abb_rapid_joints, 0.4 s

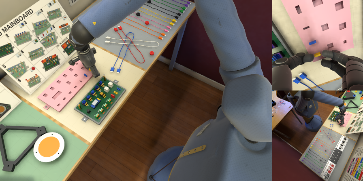R joints 139 8 -141 103 -48 35 -163, 770 -66 757, 5 -13 -99, 92 -37 10, 20, tips 0 -22 159, 15 21 160, -15 21 160. Torso joints 320. Base. Camera 233 352 1618, 27 -44 -85, -83 -56 3
MoveAbsJ [139.0,7.7,-141.3,103.1,-48.0,35.2,-162.6], vmax, fine, tool0;
g_MoveTo 20.5;
Set_thumb [0.0,-22.1,158.8];
Set_index [15.2,21.1,159.8];
Set_middle [-15.2,20.6,160.1];
Set_torso [319.7];
Set_base [0.0,0.0,0.0];

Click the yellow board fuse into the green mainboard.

g_MoveTo 10.3;
Set_thumb [0.0,-18.4,158.9];
Set_index [15.2,17.1,159.9];
Set_middle [-15.2,13.5,160.2];
